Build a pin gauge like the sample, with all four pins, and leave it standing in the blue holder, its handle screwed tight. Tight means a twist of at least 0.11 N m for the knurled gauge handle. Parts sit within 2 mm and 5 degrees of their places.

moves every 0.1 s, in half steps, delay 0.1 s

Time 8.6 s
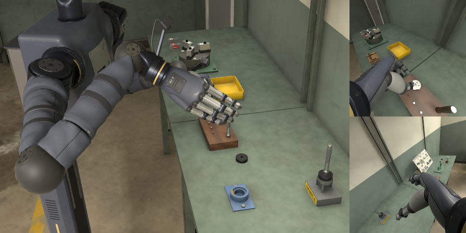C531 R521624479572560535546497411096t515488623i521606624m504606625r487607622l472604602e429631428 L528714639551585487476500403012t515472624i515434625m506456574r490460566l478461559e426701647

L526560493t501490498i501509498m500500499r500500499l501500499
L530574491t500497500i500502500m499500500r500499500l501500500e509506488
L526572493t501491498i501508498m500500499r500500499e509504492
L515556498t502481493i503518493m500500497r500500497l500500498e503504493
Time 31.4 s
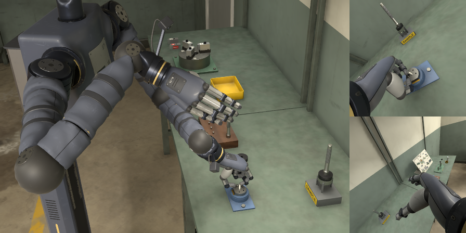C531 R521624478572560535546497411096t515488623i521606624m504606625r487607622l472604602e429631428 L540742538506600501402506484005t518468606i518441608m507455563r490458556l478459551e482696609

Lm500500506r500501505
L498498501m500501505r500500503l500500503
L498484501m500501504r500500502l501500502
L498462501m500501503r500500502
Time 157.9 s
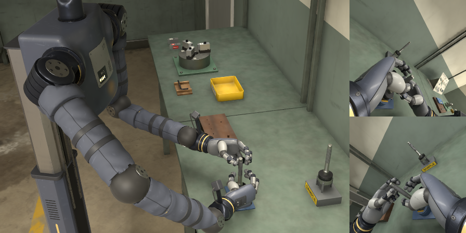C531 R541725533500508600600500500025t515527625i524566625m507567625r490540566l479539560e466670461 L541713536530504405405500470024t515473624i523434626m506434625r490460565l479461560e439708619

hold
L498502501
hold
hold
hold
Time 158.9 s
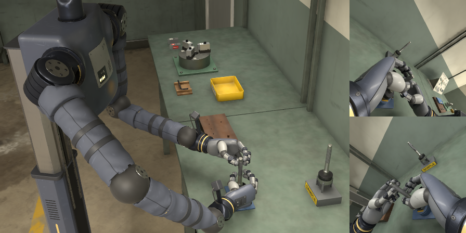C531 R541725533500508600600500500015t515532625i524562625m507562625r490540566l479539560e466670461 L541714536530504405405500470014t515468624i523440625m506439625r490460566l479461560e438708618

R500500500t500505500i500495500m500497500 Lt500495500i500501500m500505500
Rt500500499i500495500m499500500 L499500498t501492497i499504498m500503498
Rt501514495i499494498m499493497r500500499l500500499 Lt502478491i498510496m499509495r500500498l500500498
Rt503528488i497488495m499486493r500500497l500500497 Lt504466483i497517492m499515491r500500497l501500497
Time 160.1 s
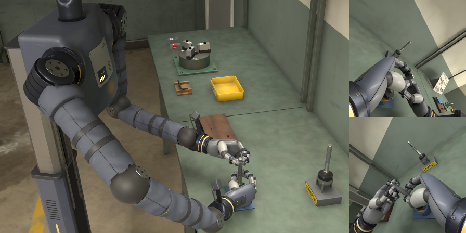C531 R541725534500508600600500500006t515537624i522558625m509558625r490540559l479540554e466670461 L541714535530504405405500470006t516464624i524443625m510443625r491461559l479461554e438708618

R498500497500514500500 L501498502500514500500
R495500496500526500500 L504498502500526500500r499499499l500499499
R493500497498532501500r499501499l500501499 L506498506500532500500
R493500497498532501500 L506498506500532500500
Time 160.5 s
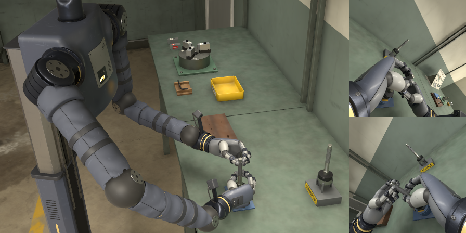C531 R541725533509508599600500491006t516537624i523558625m510558625r490541557l479541552e462672459 L541714535520504402402500480006t516464624i524443625m510443625r490459558l479460552e446707626

R497500495500520500500 L503498505500520500500t505465482r500499499l500499499
Rm495481490r500502499
hold
R500500493 Li497517493r500498499
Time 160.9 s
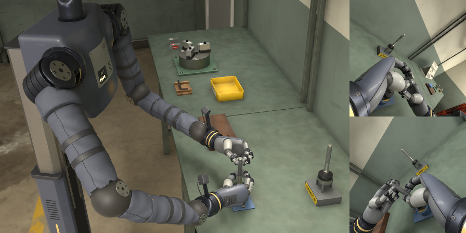C531 R541725534523509597597500477006t515537624i522558625m509558625r490542556l478542552e454677457 L541714535506503400400500494006t516465624i524444625m509443624r490458556l478458551e456704635

hold
hold
R499502494500516500500 L503498501500516500500
R496502493500528500500 L506498501499528498500
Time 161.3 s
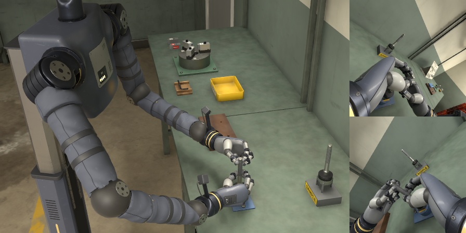C531 R541725534523508597597500477006t515538624i522558625m507558625r490543556l478542551e454677457 L541714535506503400400499494006t516465624i526444625m510443624r490457556l478458551e456704635

R496502493498522501500 L503498505500522500500
Lt505464481i494516493m495516491
hold
hold
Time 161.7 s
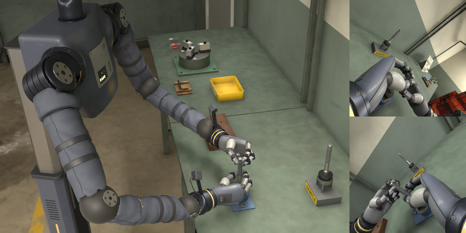C531 R541725534535509593594500465006t514537624i522558625m507558626r490543556l478542551e446683458 L542714535493503400400499507006t516465624i525444625m510443624r490457556l478458551e465701639

R496502493500516500500 L504498502501514497500
R494502494500528500500 L507498503499526498500
R496502493500522500500 L505498504500522500500
R498502492500510500500t505533483m498480488l500500499
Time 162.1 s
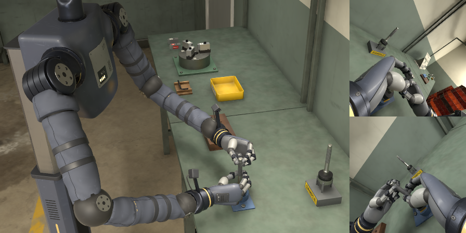C531 R541725534544509589590500456006t515538623i522558625m507559626r490543556l478542551e441688461 L542714535484503401401500516006t516465624i523444625m509444624r490457556l478458551e469699640

hold
Lt507463481
hold
hold
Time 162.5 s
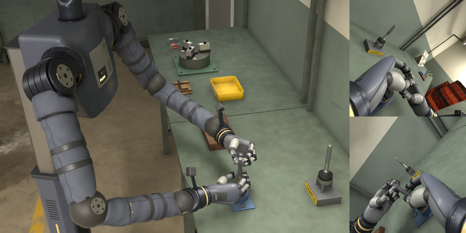C531 R541725534547509588588500453006t514538623i522559625m506559626r490543556l478542551e438689462 L542714535480503402402500520007t516465624i523444625m509444624r490457556l478458551e472698641

R499502494500510500500 L502498503500508500500
R497502495500518500500e470522521 L504498502500516500500
R497502495500514500500 L502498503500514500500
hold
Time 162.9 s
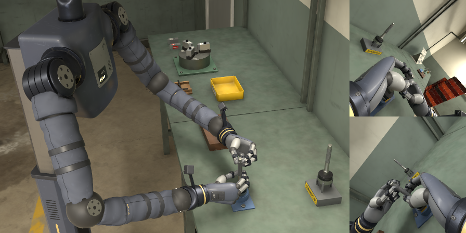C531 R541725534553508584585500447006t514538623i522559625m506559626r490543556l478542551e436692465 L542714535473504404404500527006t516465624i523444625m509444624r490457556l478458551e474697641

R499502491500504500500
hold
hold
hold
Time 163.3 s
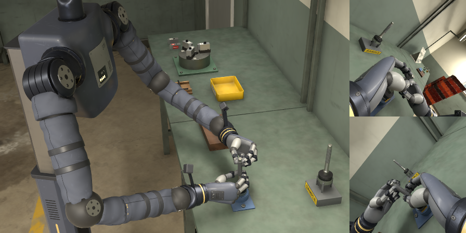C531 R541725534554508584584500446005t514538623i522558625m506558626r490543556l478542551e435693466 L542714535472504404404500528006t516465624i523444625m509444624r490457556l478458551e476696641

R496502490501510502500 L502498503500508500500
R495502491501518502500 L504498502500516500500
R495502491500514500500
R496502490 L500498504501506502500
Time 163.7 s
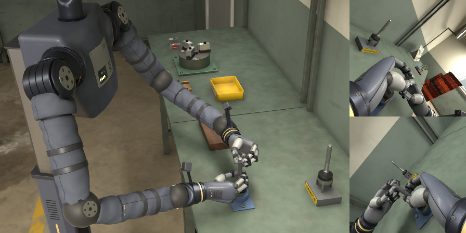C531 R541725534559508581581500441005t514538623i522558625m506558625r490543556l478542551e432695469 L542714535467503406406500533006t516466624i523444625m509444623r490457556l478458551e478695640

hold
hold
R496502490498510501500 L502498503500510500500
R495502491498518501500 L504498502500516500500
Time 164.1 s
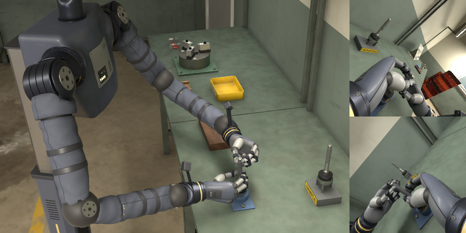C531 R541725534560508579580500440005t514538623i522558625m506558625r490543556l478542551e431696470 L542714535465504406406500535006t516466624i523445625m509444623r490457556l478458551e479695640

R495502491500516500500 L502498503500512500500
Rt505532485m499480488 Lt507462480i498514494m496515493
L500498504500502500500
hold
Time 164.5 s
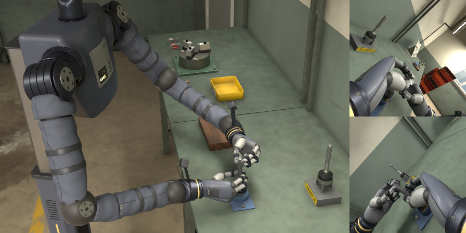C531 R541725534566508574575500433005t514538623i522558625m505558626r490543556l478542551e429698473 L542714535458504409409500542006t517466624i524445625m510444623r490457556l478458551e483693639

hold
R494502490500510500500 L502498503500510500500i496512494m495516492
R494504490498518501500 L504498502500516500500
R494504490499514503500 L504496502500512500500
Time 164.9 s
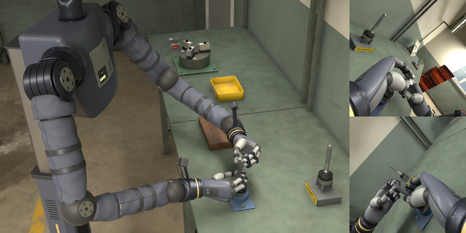C531 R541725534568508573573500432005t514538624i522557625m505558625r490543556l478542551e428699474 L542714535455504411411500545006t517466624i525445625m510444623r490457556l478458551e484692638

hold
R493504488500504500500 L501498506500502500500
hold
hold
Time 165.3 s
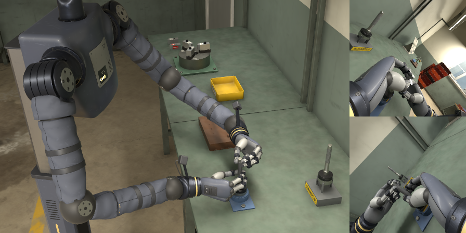C531 R541725534572509569569500428004t514538624i522557625m505558625r490543556l478542551e427700477 L542714535451503413413500549006t517466624i524445624m510445623r490457556l478458551e486691637

R495502491t503525489i499488495m500485492 L500498504t505470487i498510496m496513494
R497502495t501509497i500496498m500495497 L501498502t502489497i499503499m498504499
Rt500499500i500501500m500501500 Lt500501500i500499500m500499500
Rt500498500i500502500m500502500 L499500503t500502500i500498500m501498500
R497500495t500497500i499503500m500503500 Lt500502500i500497500m501497500
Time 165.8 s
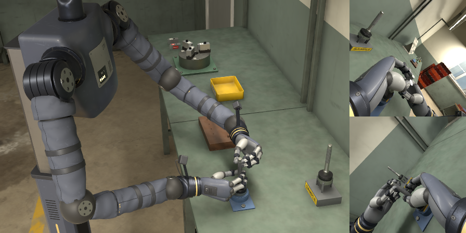C531 R541725534572509568569500427007t514537624i522558625m505559625r490543556l478542551e427700478 L542714535451503413413500549009t516468625i524444624m509444624r490457556l478458551e486691637

Rt500497500i499504500m499504500 Lt500503500i500496500m501496500
Rt500487500i500513501m500511500r500498504l501499504 Lt500510499i501486500m501487500r500502504l500502504
R496498498t501479500i501520501m501518500r500499504l500499503 L501500502t499517500i502479501m500482501l500501503
R482496485t501479500i502520500m501519500r500498507l501498505 L509498518t499519500i501480501m498481502r500502506l501502506
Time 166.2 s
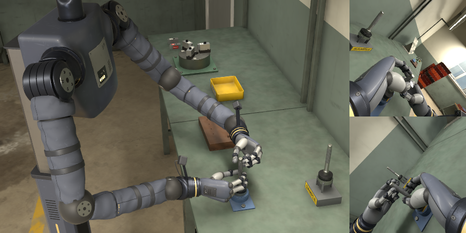C531 R541725534573509568568500427020t514530624i521565625m505565626r490542557l478541552e427700477 L542714535450503413413500550021t516473625i524437625m510437624r490457557l478459552e486691637

R466492472500498500500i501511500l500499503 L516496534502500499500i499487500m497487501l501501504
R450480460496492505500t500494500i501504500r500500503 L514482553507498496500t500506499m497493500r500500504l500500503
R438464456491486508500r500500502l500500502 L504466563513494494500i499498500r500500502l500500502
R431452460487480510500r500500502e460438400 L490454567518492491500r500500502
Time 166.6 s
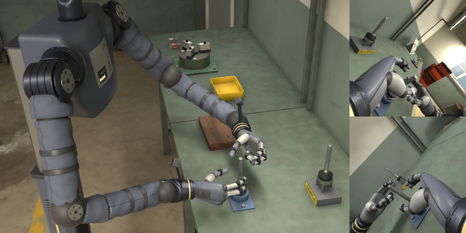C531 R534723528571511570570500429059t515510624i523584626m506584626r490541563l478539556e421698470 L545712542451506413413500549059t515491625i524416625m507417625r490459563l478461557e487689642

R431446467487478510500l501500502e495406381 L480450564521492489500r500500502e498436607
R441452473487478510500r500500501e518394388 L480454555520492490500l501500501e505426596
R455464473489484509500l501500501e517406417 L486462542515494493500e505432572
R476482484494490506500l500500501e509446457 L490480522507498496500r500501501e502462538
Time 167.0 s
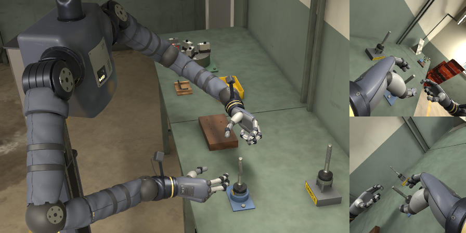C531 R521714522561521577579500438060t515509625i523584626m506584626r490540565l479539558e417680447 L542704554457520412410500544060t516491624i524416625m507416625r490459565l478461559e487677664

R492492495498496501500e505480485
L498500501500500500500
hold
hold
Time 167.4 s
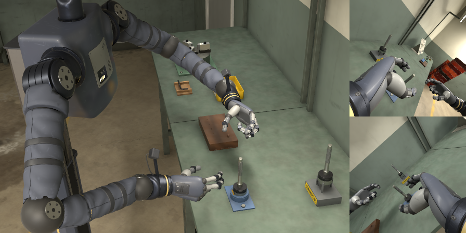C531 R516711519555526579582500443060t515509625i523584626m506584626r490540566l478539559e418673442 L541701558459526412409500542060t516491624i524416625m507416625r490460566l479461560e487672668

hold
hold
hold
hold
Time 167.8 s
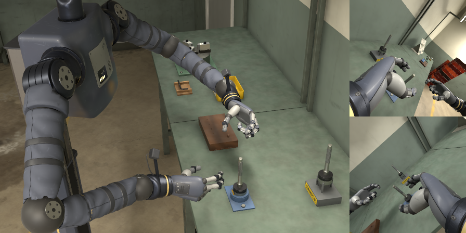C531 R516711519555526579582500443060t515509625i523584626m506584626r490540566l478539559e418673442 L541701558459526412409500542060t516491624i524416625m507416625r490460566l479461560e487672669

hold
hold
hold
hold
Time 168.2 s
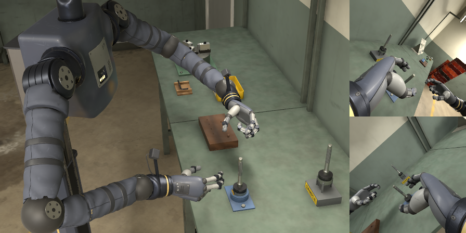C531 R516711519555526579582500443060t515509625i523584626m506584626r490540566l478539559e418673442 L541701558459526412409500542060t516491624i524416625m507416625r490460566l479461560e487672668

done
